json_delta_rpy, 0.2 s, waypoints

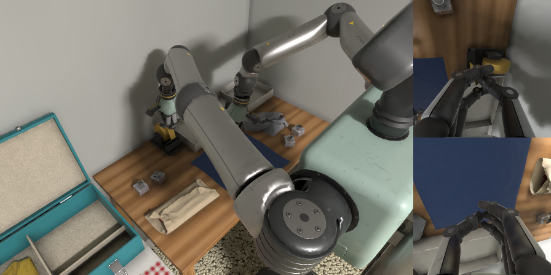R 529 -144 93, 0 24 -97, -7 97 24, 0, tips 0 -6 144, 23 2 146, 0 8 148, -23 2 146. L 722 10 143, 16 0 -99, 99 0 16, 0, tips 0 0 143, 23 11 140, 0 -13 150, -23 11 141. Base. Camera -5 495 886, 53 -50 -69, -70 -71 -3

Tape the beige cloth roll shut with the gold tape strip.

{"right": {"position": {"x": -0.3, "y": -0.1, "z": 0.2}, "rotation": {"roll": 0.6, "pitch": 0.1, "yaw": 0.0}, "thumb": {"thumb_x": 0.0, "thumb_y": 2.5, "thumb_z": -0.3}, "index": {"index_x": 0.0, "index_y": 0.6, "index_z": 0.0}, "middle": {"middle_x": 0.0, "middle_y": -4.8, "middle_z": -1.9}, "ring": {"ring_x": 0.0, "ring_y": -0.2, "ring_z": 0.3}}, "left": {"position": {"x": 2.7, "y": 0.5, "z": 16.7}, "rotation": {"roll": 0.0, "pitch": -1.1, "yaw": 0.0}, "grip": 0.01, "thumb": {"thumb_x": 0.0, "thumb_y": -19.9, "thumb_z": -13.9}, "index": {"index_x": 0.0, "index_y": 0.1, "index_z": -0.3}, "middle": {"middle_x": 0.0, "middle_y": 26.3, "middle_z": -10.9}, "ring": {"ring_x": 0.0, "ring_y": 0.4, "ring_z": -0.8}}, "base": {"forward": 0.5, "left": -0.2, "turn_left": 0.0}}
